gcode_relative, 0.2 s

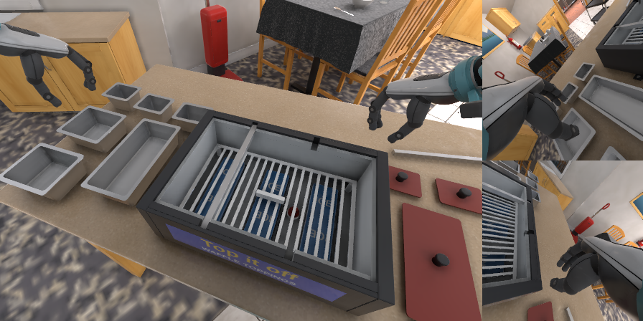R 525 -287 144, -1 1 -100, 89 46 0, 27, tips 15 26 124, 21 68 126, 5 67 125. L 596 350 184, 0 0 -100, -82 58 0, 57, tips 15 -11 124, 21 -83 126, 4 -83 126. Base. Head 0 50. Camera 182 0 457, 64 0 -77, 0 -100 0

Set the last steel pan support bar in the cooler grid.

T1 G91 G1 X10.2 Y-46.5 Z-8.0 A-0.2 B-0.2 C-6.5 S26.5
T2 G91 G1 X0.0 Y0.0 Z0.0 A0.0 B0.0 C0.0 S57.6
